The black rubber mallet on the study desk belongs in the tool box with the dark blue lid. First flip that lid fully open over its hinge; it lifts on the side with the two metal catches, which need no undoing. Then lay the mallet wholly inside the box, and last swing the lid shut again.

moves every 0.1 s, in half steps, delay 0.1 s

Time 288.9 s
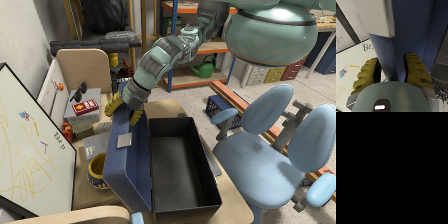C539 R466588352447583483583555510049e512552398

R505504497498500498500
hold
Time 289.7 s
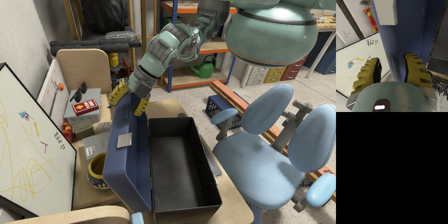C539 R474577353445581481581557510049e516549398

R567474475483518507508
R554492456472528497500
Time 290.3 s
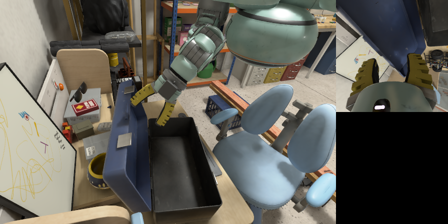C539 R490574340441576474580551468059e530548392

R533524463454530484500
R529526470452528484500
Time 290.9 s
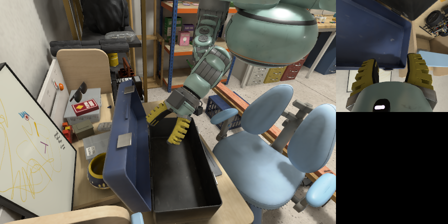C539 R500583332443568454568508428059e538560392

R518540511448516481500
R517544519448512481500
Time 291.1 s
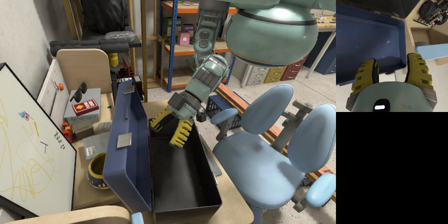C539 R502587333445563445563489423059e541569396

R516546525448508481500
R512548535449504477500
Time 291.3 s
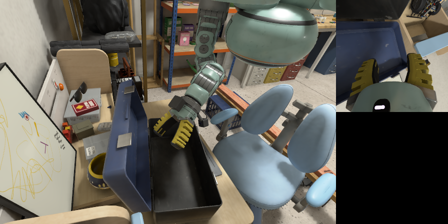C539 R504591335447555436559469425059e544578402

R511546540449502475500
R508544546450500473500
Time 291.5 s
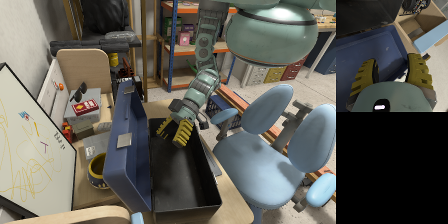C539 R505596339450547427554450432059e547586409

R506544550452496472500
R501538555453494468500e501560581
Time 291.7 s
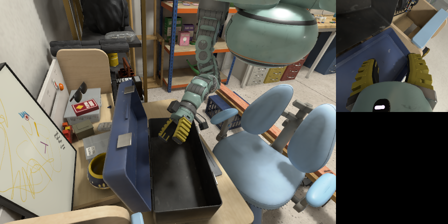C539 R506601344455538419547433442059e549593418

R498534559455492466500e484564584
R498526562461490467500e471558586
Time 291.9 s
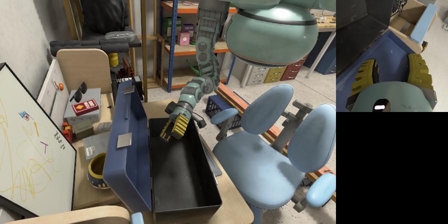C539 R506605351461529412539419456059e550599426

R498524562467488464500e461550589
R494516562471488465500
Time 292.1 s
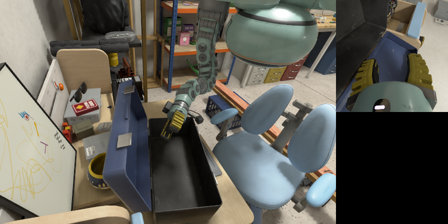C539 R506608358468522408529410469059e547606436

R490512561475486465500
R489512565480486464500e456520580
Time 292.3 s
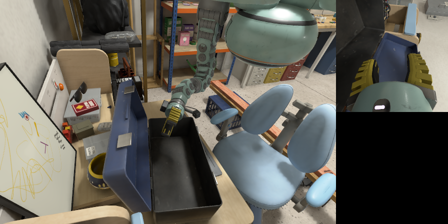C539 R505609365474516405518404479059e542610445

R485510575482484461500e470512572
R481506586483480457500e479508563
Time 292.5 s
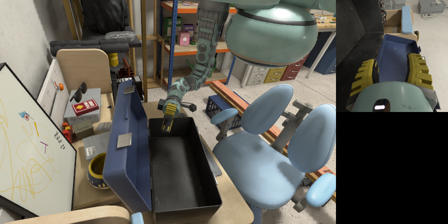C539 R504610372481512403505401486059e538612454

R474494595486478453500e477502555
R469488600490476452500e469498550
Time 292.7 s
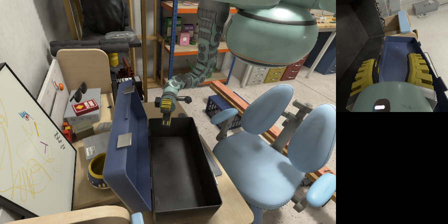C539 R501611382490509401489401492059e536613461

R464490604498478451500e457494550
R460494603504482452500
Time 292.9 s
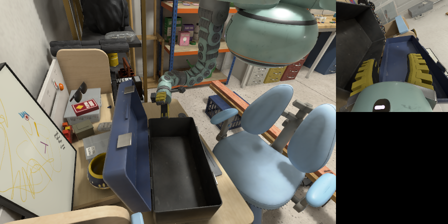C539 R498609393499507400472404493059e533613466

R457500598512486451500
R452508593521490449500e435478560
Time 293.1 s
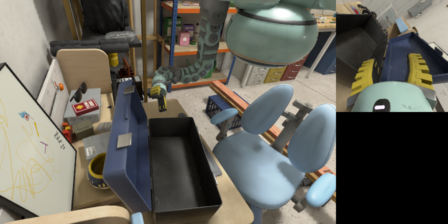C539 R494609404506509401456411489059e528612472

R447518584527496450500e435472562
R445526574530504452500e443470551
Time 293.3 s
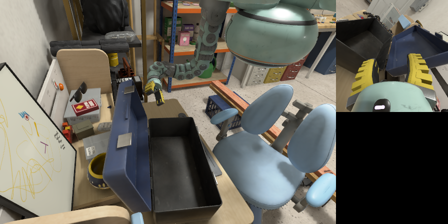C539 R489610414511516402440422481059e522610478

R447532562534512457500
R449540552537516460500
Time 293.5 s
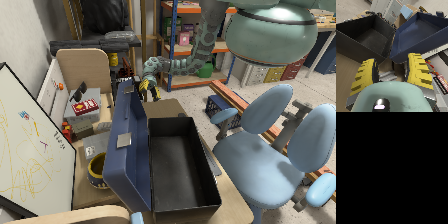C539 R483613421512525404427436475059e516607484

R448544544539518462500
R447548538539522464500
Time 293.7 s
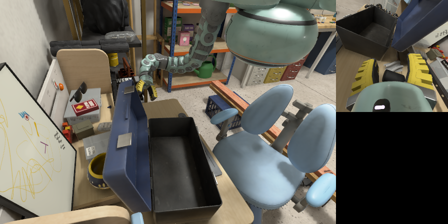C539 R478618427511536407417452471059e512604487

R448550530539526470500
R452554522541530472500
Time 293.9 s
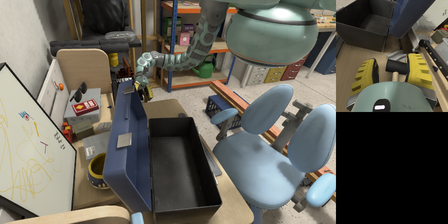C539 R472623430509548413410467473059e507601489

R452556518541532472500
R455552517540530476500
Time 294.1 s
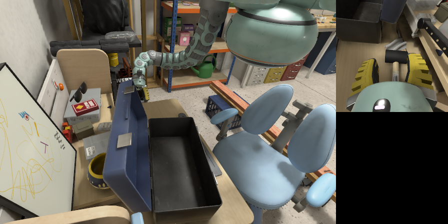C539 R467629433505560420404481479059e504599488

R470532511527520486500
R489512504
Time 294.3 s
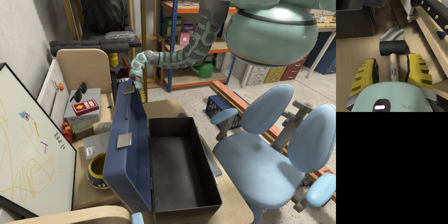C539 R462634434503570429401491487059e500597485

hold
hold
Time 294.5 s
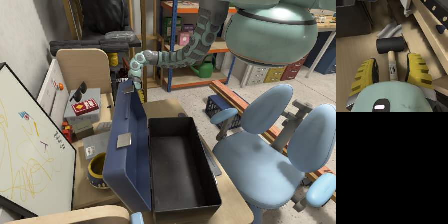C539 R462635435502572430401492489059e499596484

R499534492500500500496
R499568484500502500500
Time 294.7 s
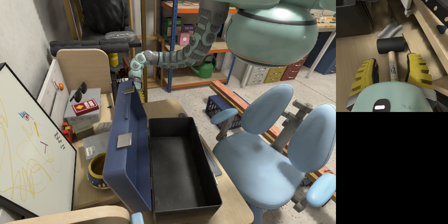C539 R461636435502572430401492489059e499596484

R501580480
R501576482502502502486
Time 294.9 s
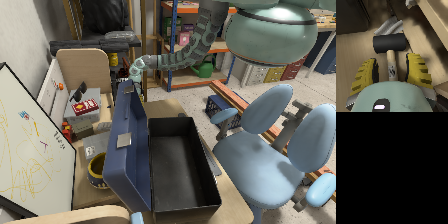C539 R462644433502571430401492489056e499599481

R498562486
R500546486
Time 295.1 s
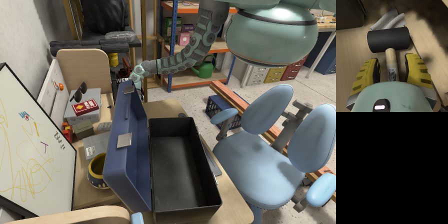C539 R462652431502572430401492490049e499602478

R499526492
hold
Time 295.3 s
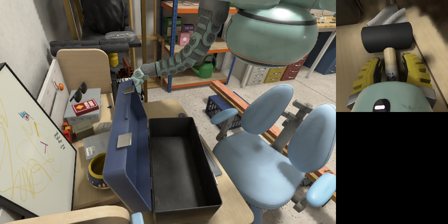C539 R461656429501572430401492490045e498603475

hold
R502506498500500500460
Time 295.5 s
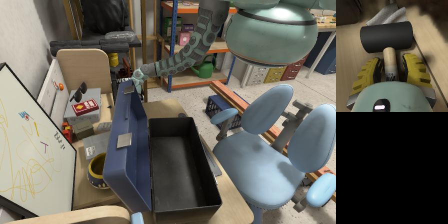C539 R461656429501572430401492490045e498604474

R502506498500500500460
R504506499500500500460
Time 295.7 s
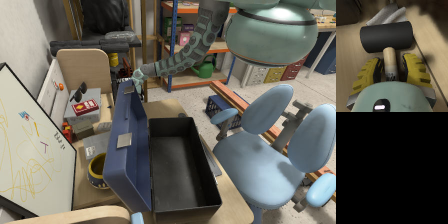C539 R461656429502572430401492490045e498603474

hold
R502506498500500502460
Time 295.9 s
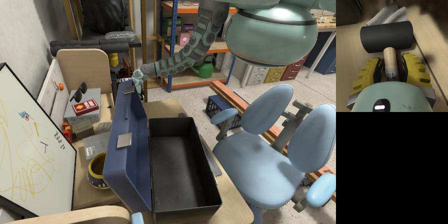C539 R462656429502572430401493490041e498603474

R498506498501500504463
hold
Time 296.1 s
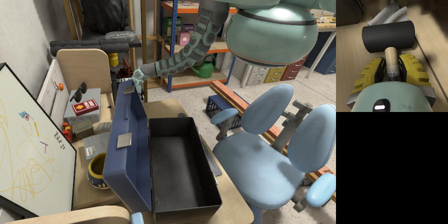C539 R462656430503572430401494490027e498603474

hold
hold
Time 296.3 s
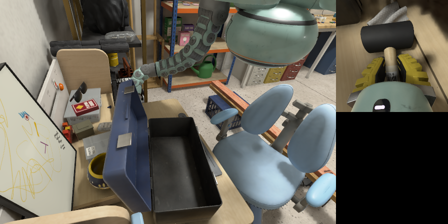C539 R462656429502572431401493490023e498603474

R496504497500500502500
hold
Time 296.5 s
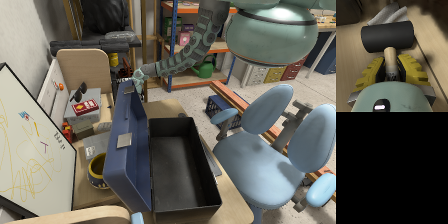C539 R462656430502572431401493490022e498604474

hold
R508472503498494502500
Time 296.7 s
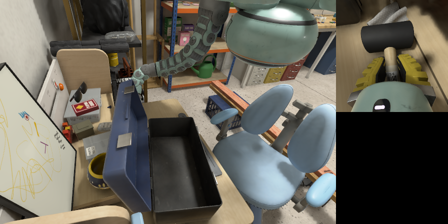C539 R462656430502572430401492490022e498604474

R523438510495488503500
R546420516491478503500e524480551
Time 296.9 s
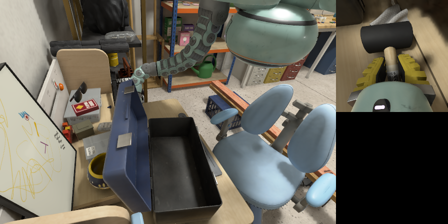C539 R464653430503572430401491487021e499604476

R565418523488468500500
R576420519488464498500
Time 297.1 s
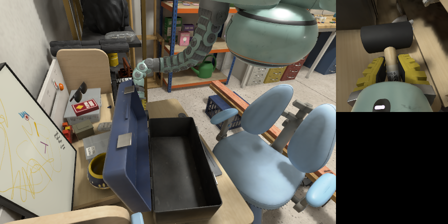C539 R469644432509570429403490478021e502602481

R577422511488464498500
R576426494490466498500
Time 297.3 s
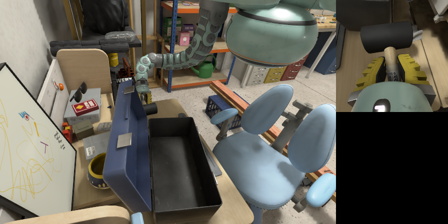C539 R477636434518567428406489466021e505599487

R574426480490470498500e512480514
R570430459492476497500
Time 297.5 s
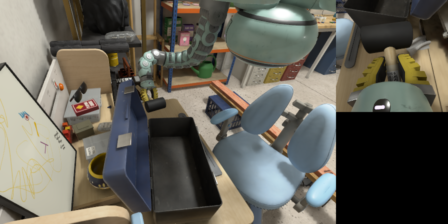C539 R485628433526565429411488456021e507598489

R563440440497480495500
R552450421501488496500
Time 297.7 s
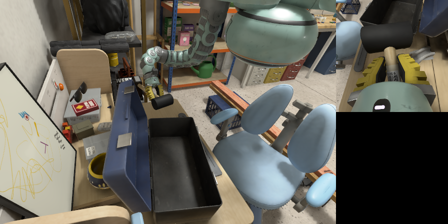C539 R493622429532564430414488450021e508596489

R540462409503496496500
R531472400503502496500
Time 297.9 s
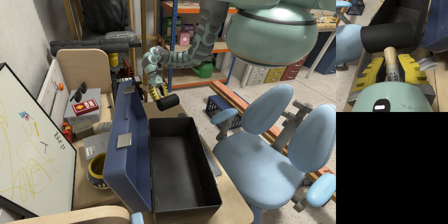C539 R498617420535564432416489447021e507595485

R522480394505508497500
R516484393507510497500e481486422
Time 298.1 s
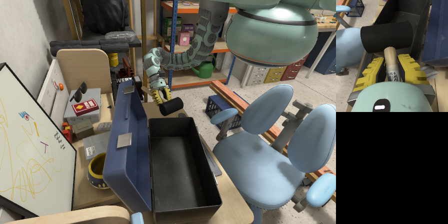C539 R501615409535565433415491448021e505594478

R514486393507512497500e483484418
R512488392504514499500e490486413
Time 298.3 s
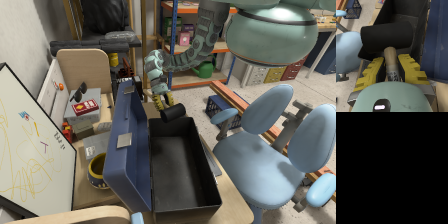C539 R503614398533567434413494451021e503593469

R514490393504514499500e499486411
R516490391504516499500e506486406
